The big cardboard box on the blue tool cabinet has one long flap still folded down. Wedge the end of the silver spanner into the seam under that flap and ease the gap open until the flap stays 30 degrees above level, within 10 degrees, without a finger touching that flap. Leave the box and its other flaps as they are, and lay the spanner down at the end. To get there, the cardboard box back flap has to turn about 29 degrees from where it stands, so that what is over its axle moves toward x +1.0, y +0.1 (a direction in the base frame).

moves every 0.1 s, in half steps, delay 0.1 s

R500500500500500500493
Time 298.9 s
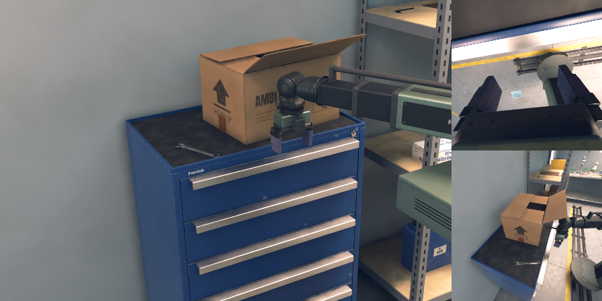C524 R541678655500600500590500543094e560629639

R497500495505498504500
R491500485510498510486
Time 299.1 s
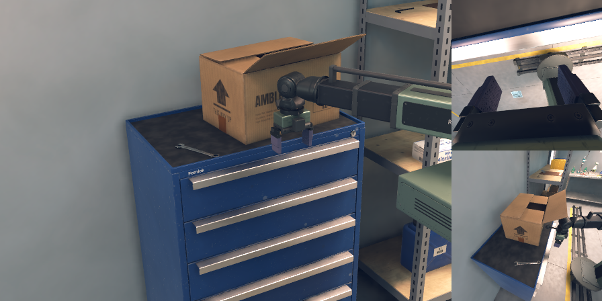C524 R541678655499600501590500543092e560629639

R484498478515496517500
R477494474520494520493
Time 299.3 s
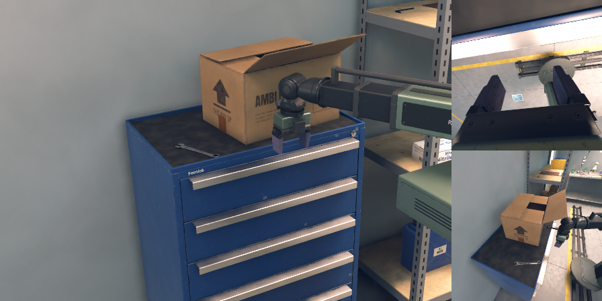C524 R539678652493599507589503545080e562629634

R471490475524492524500
R463486479526490525493
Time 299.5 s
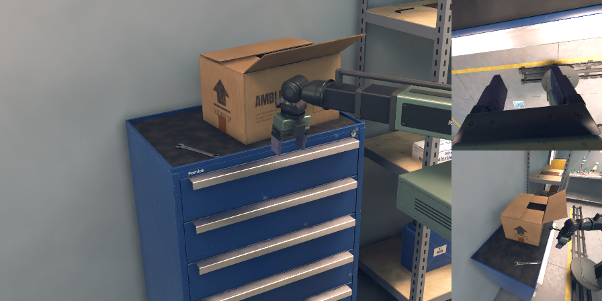C524 R536677650486598513588506547073e563629631

R457482484526490525500
R450478489526488525500
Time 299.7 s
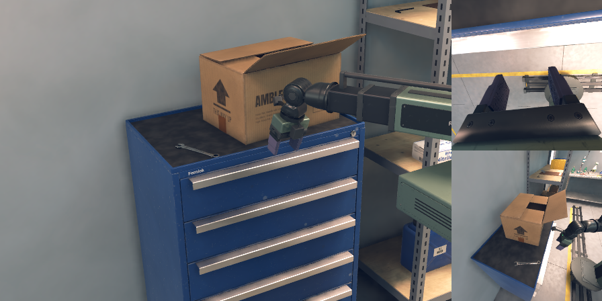C524 R531675648474594524585510552066e564629622

R445474492527488524500
R438470498528488522500
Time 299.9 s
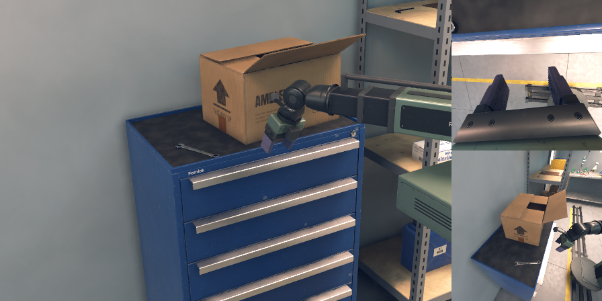C524 R526673647467589530582512556066e564629620

R425468502530486521500
R412468505530484516500
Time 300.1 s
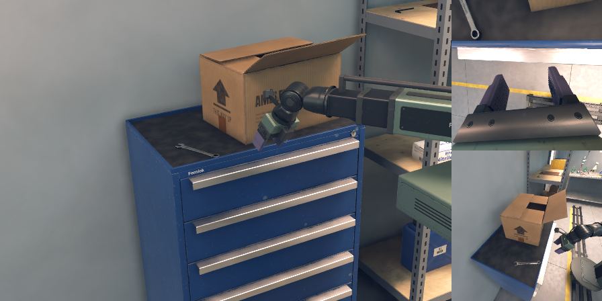C524 R519669647459583538578511561066e562629616

R402474512527484508500
R394482521520486503500
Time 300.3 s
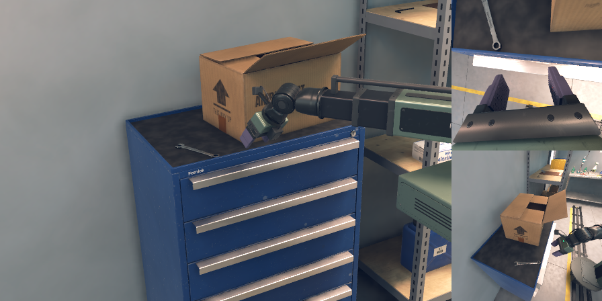C524 R506666648452575545573506568066e552629615

R393492533511488499500
R398500540504490495500
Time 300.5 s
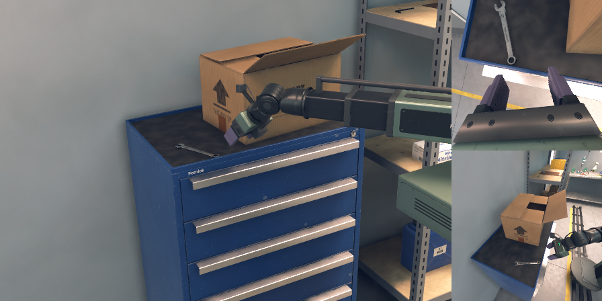C524 R495665652450573546570503572066e541629618

R405504543499492494500
R417506541498492496500
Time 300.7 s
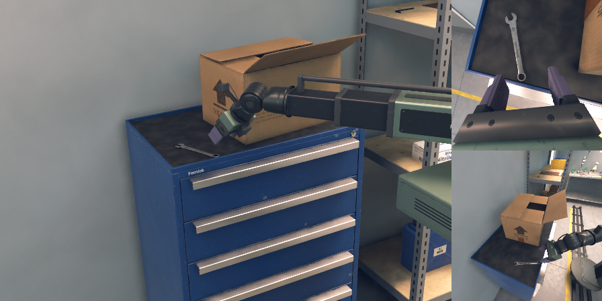C524 R484665656450574545568501574066e531629623

R432504535498494496500
R446504526498496496500
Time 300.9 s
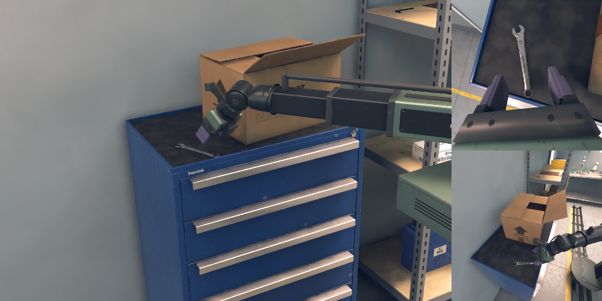C524 R478666660450575543566501575066e526629626

R465502516
hold
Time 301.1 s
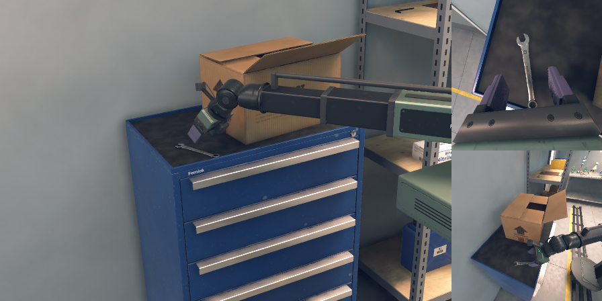C524 R472666662451576542565500576066e520629630

hold
hold
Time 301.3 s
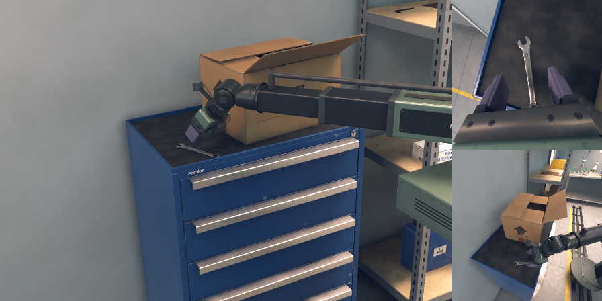C524 R472666663451576542565500576066e518629631

hold
R500506500
R500520500e500520500
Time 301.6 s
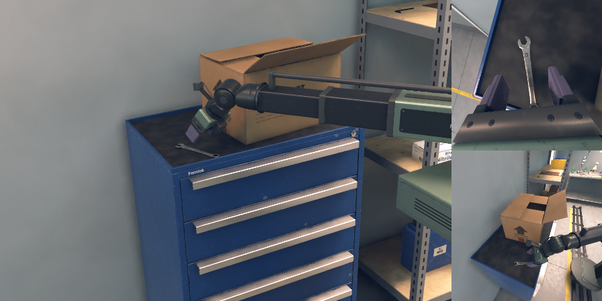C524 R472666663451576542565500576066e518629631

R500536500e499534502
R500546500e499542502
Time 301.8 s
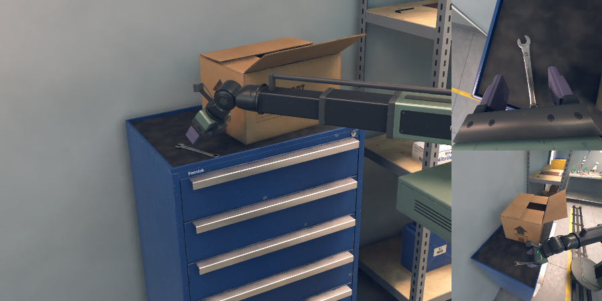C524 R472668663451576542565500576066e518631631

R500546500e500544500
R500536500e500536500
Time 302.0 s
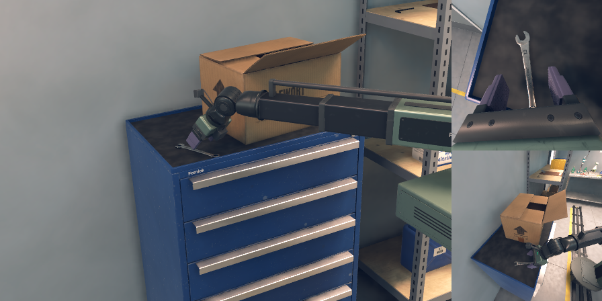C524 R472673663451576542565500576066e518636631

R500518500e500518500
hold
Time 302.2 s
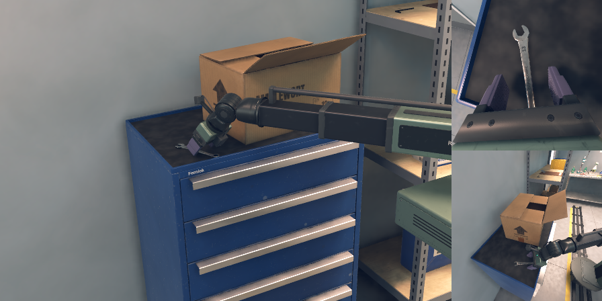C524 R472677663451576542565500576066e518640631

hold
hold
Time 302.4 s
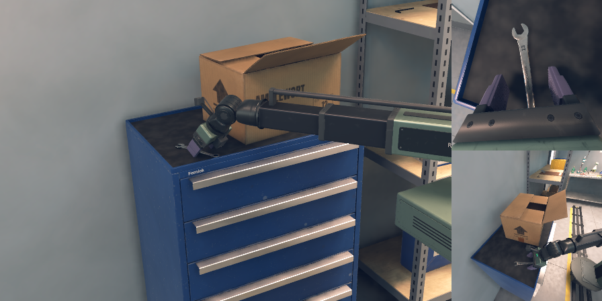C524 R472678663451576542565500576066e518641631

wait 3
R500502500
R500504500
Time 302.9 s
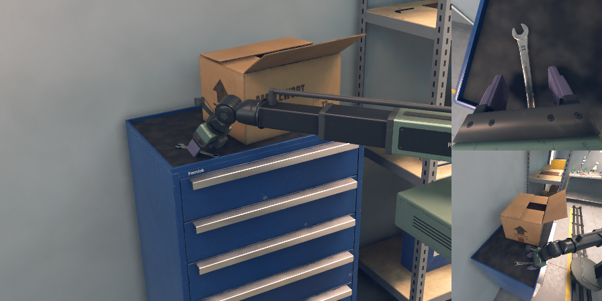C524 R472678663451576542565500576066e518641631

R500506500
R500508500
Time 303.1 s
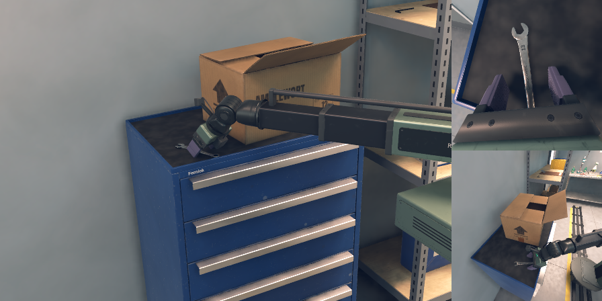C524 R472678663451576542565500576066e518641631

R500510500
R500510500
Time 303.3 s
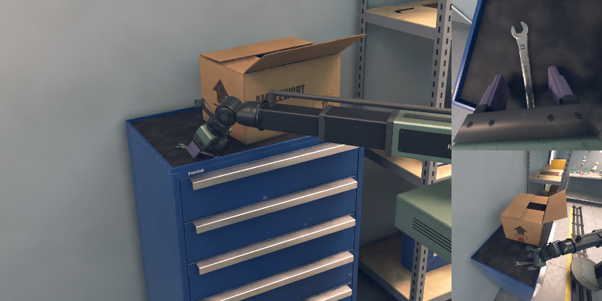C524 R472679663450576542565500576066e518642631

R500500500e500496500
hold
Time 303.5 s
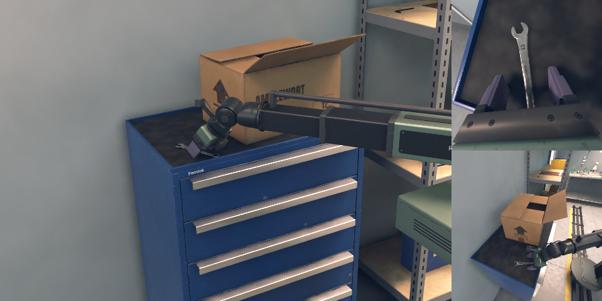C524 R472679663450575543565500576066e518643631

R496504502500500500500e499504502
hold
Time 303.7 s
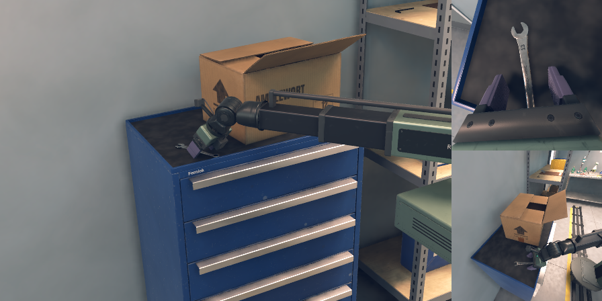C524 R472679663450576542565500576066e518642630

hold
R496504502500500500460
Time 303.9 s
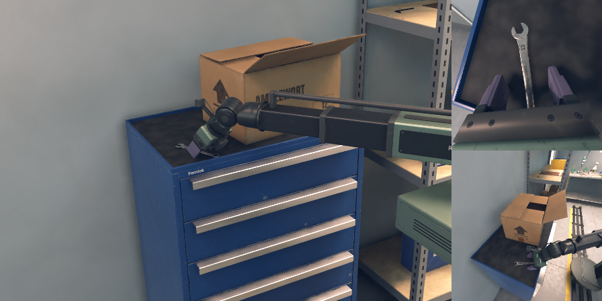C524 R472679663450575543565500576066e518643630

R496502502500500500460
R496502502500500500460
R496502502500500500500
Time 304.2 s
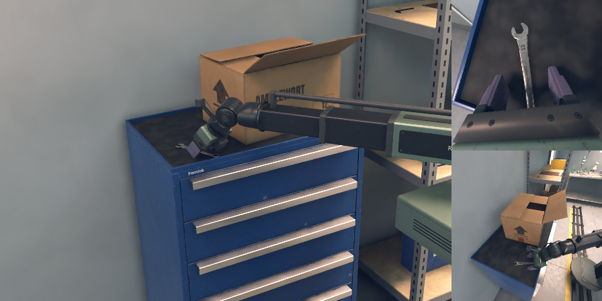C524 R472679663450575543565500576066e518643630

hold
R498502503500500500460
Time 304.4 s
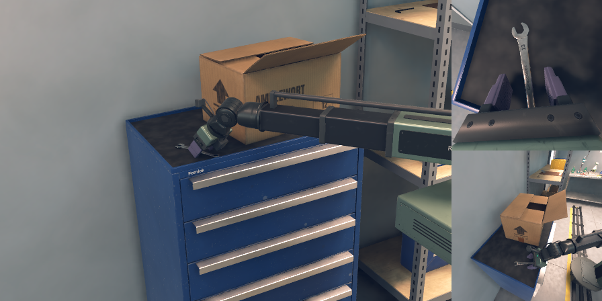C524 R472679662450575543565500576048e518643630

R498502503500500500460
hold
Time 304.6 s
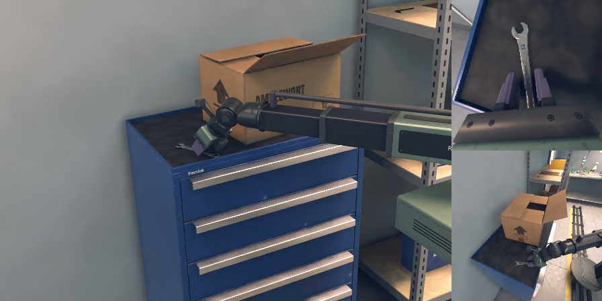C524 R472679662450575543565500576027e518643630

hold
hold
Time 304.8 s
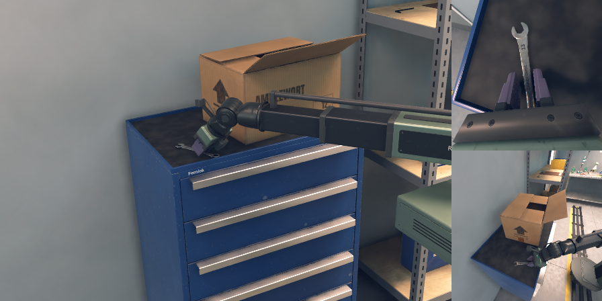C524 R472679662450575543565500576012e518643630

hold
hold
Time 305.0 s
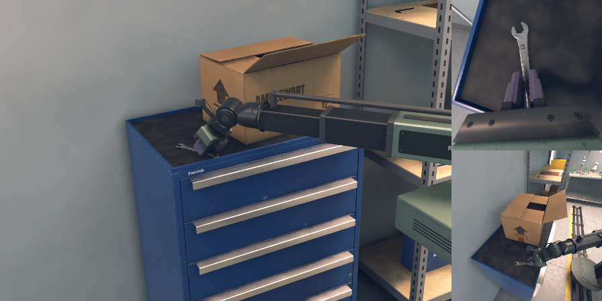C524 R472679662450575543565500576012e518643630

R495500503
R495494503e499494502
R495486503e499484502
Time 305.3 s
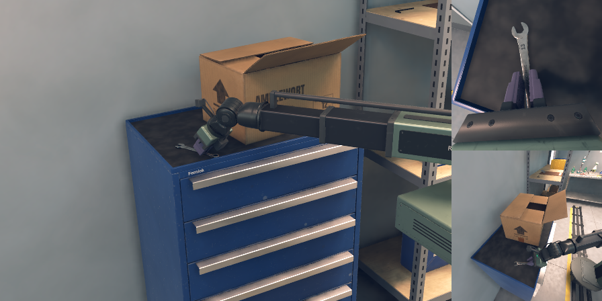C524 R472679662450575543565500576012e518643630

R500474500e500474500
R503464500e501466498
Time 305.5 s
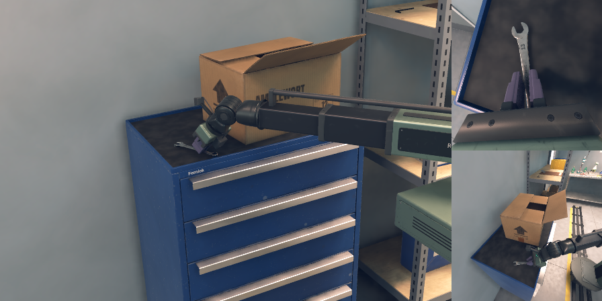C524 R471677663450575543565500576012e518641630

R500458500e501460498
R500450500e502458497
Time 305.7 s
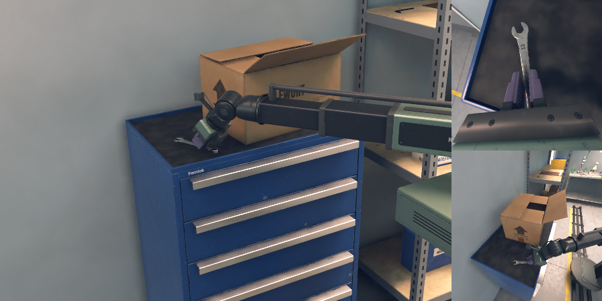C524 R471673663450575543565500576012e518637630

R500444500e505456497
R500444500e505456497
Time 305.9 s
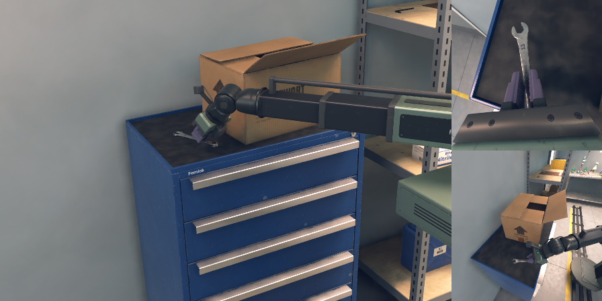C524 R471667663449574544565500576012e518633630

R501446498e502458497
R500448500e501458498
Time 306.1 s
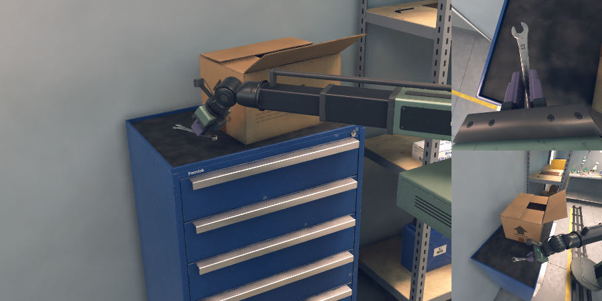C524 R471662663449574544565500576012e519627630

R500448500e501458498
R500448500e501458498
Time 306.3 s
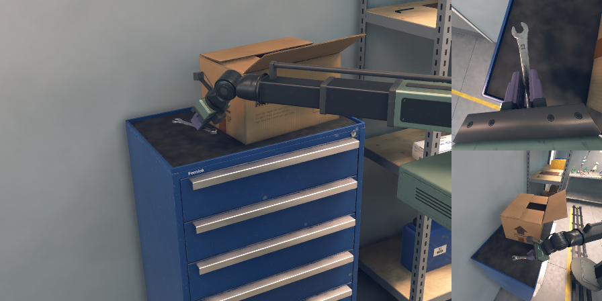C524 R471657663449574544565500576012e519622630

R500448500e501456498
R500448500e501456498
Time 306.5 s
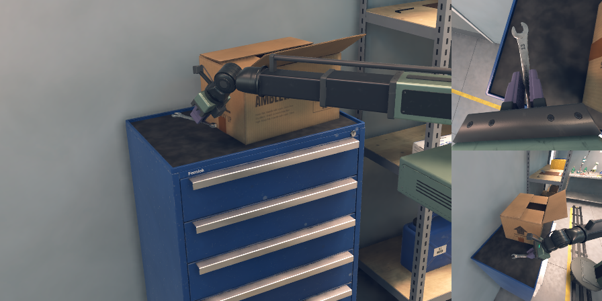C524 R471652663449574544565500576012e519618630

R500448500e501458498
R500448500e501458498
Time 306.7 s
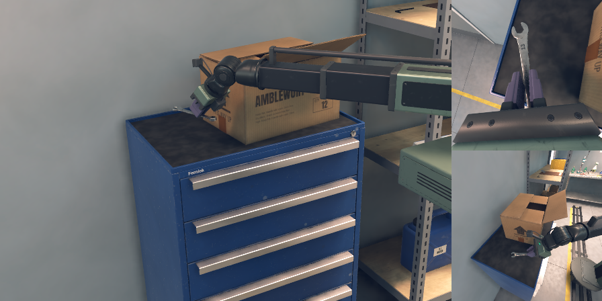C524 R471647663449574544565500576012e519613630

R500448500e501458498
R500448500e501458498
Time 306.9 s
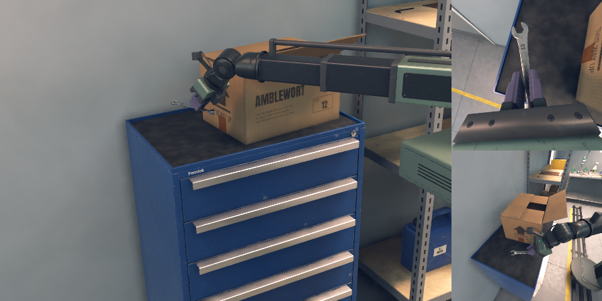C524 R471642663449574544565500576012e519607630

R500448500e501458498
R500448500e501458498
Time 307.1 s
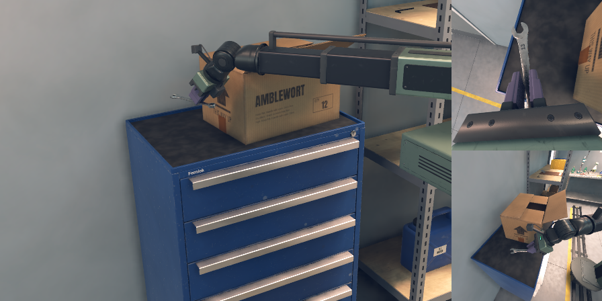C524 R471637663449574544565500576012e519603630

R500446500e501458498
R500448500e501458498
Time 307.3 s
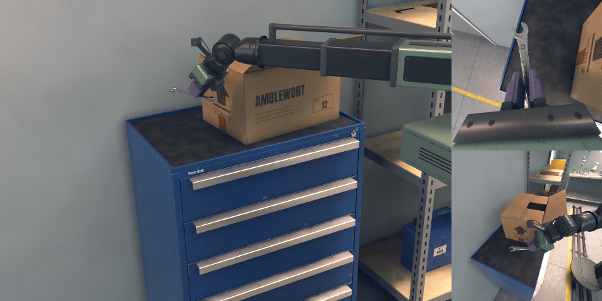C524 R471631663448573544565500576012e519595630

R500448500e501456498
R500448500e501456498
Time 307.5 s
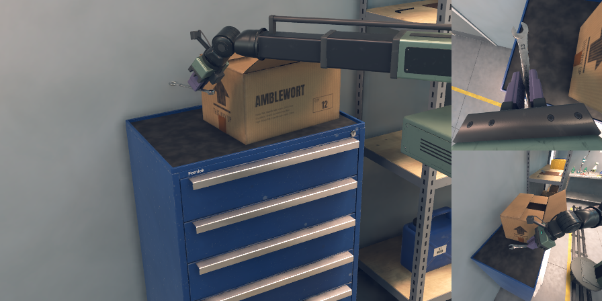C524 R471627663449574544565500576012e519593630

R500448500e501458498
R500448500e501458498
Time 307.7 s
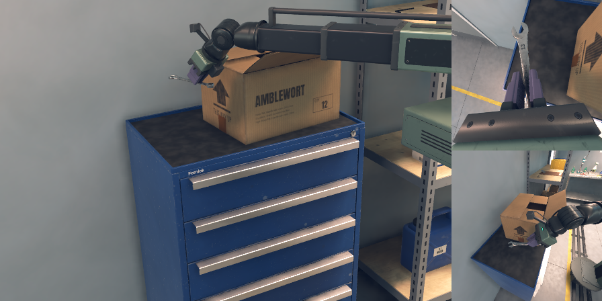C524 R471622663449574544565500576012e519588630

R500448500e501458498
R500450500e501456498
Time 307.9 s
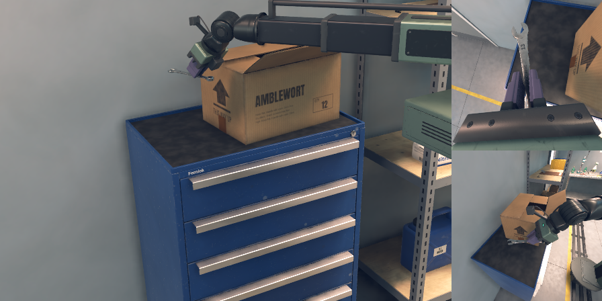C524 R471617663449574544565500576012e519583630

R500454500e500456500
R500462500e498458503
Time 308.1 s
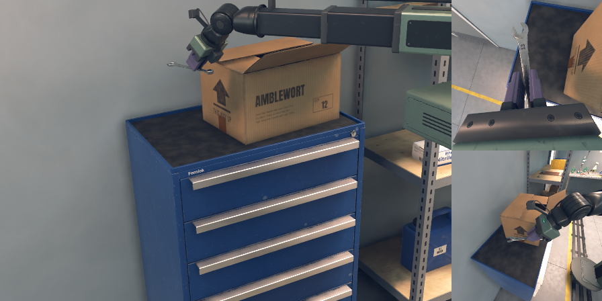C524 R471612663449574544565500576012e519577630

R500472500e499470502
R500484500e500484500
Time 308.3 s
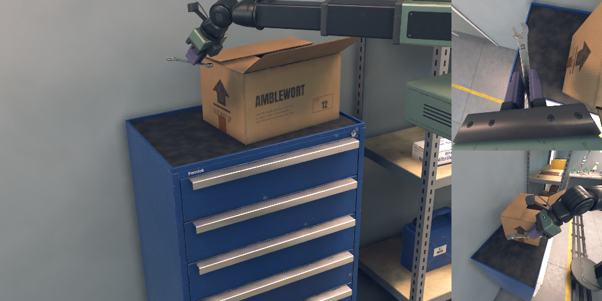C524 R471608663450575543565500576012e518571630

hold
hold
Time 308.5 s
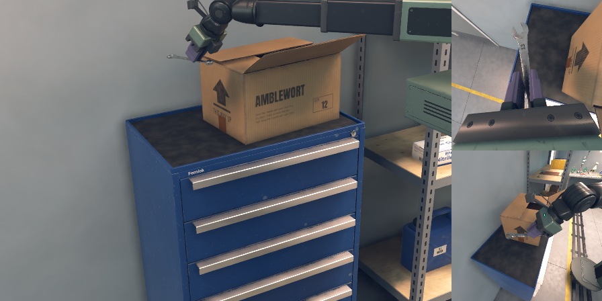C524 R471607663450575543565500576012e518571630

hold
hold
R514502511498508499500
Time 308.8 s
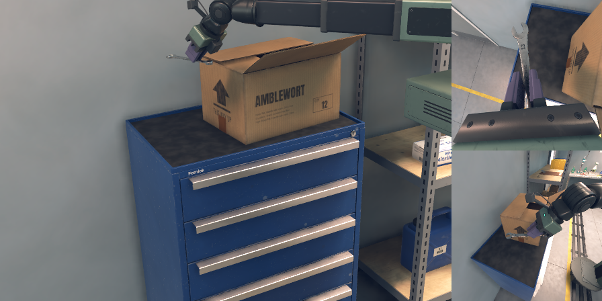C524 R471607663450575543565500576012e518571630

R529506525494518498500
R538506535491524498500
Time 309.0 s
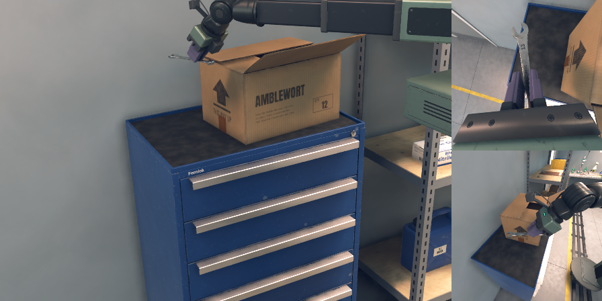C524 R473608664452576544568501573012e518571631

R546508541492530497500
R553508546492534497500
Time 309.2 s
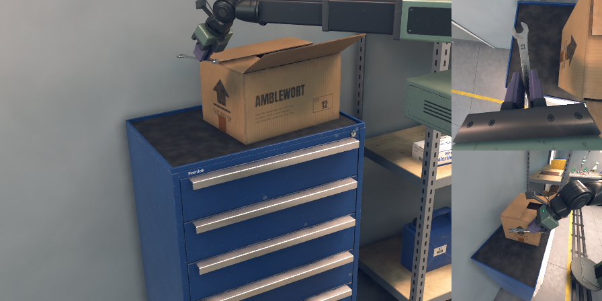C524 R479609670459578547577503563012e521570635

R554508548494536498500
R556508549494536498500
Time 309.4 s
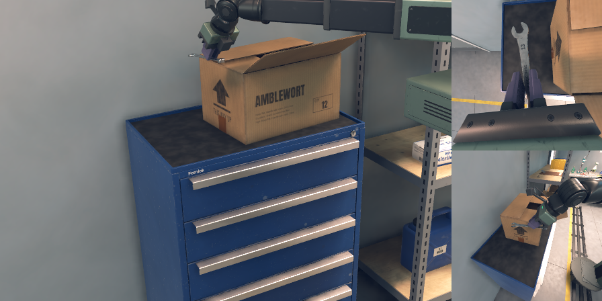C524 R484609674464580549583504555012e522570636

R555506546496536499500
R555502546497536498500
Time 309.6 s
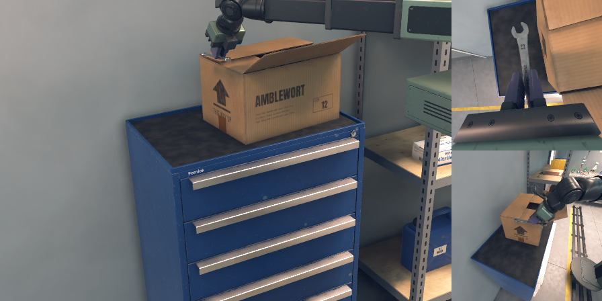C524 R490610679472581552590504543012e525571640

R557502547498538499500
R557502547500538500500
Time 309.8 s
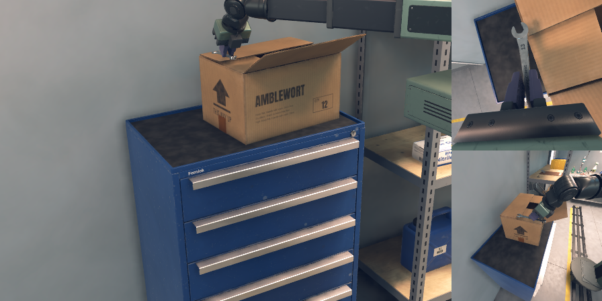C524 R496610684480582554595504530012e527571643

R558500546501536498500
R561498542501536498500
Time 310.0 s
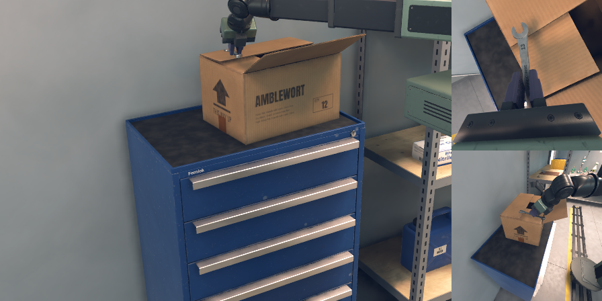C524 R503611689488582556599504516012e529571647

R564498538501536498500
R571500525500534497500
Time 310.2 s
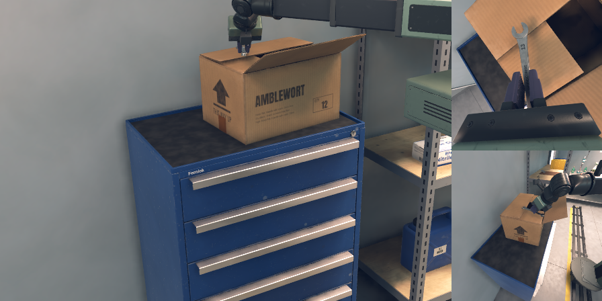C524 R510610694496581558600504502012e531571650

R573502511498530496500
R564502499497522495500
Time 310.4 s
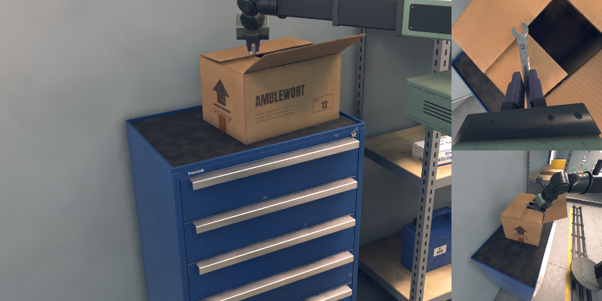C524 R518611696504582557599503489012e535571652

R549502493495514496500
R528502494
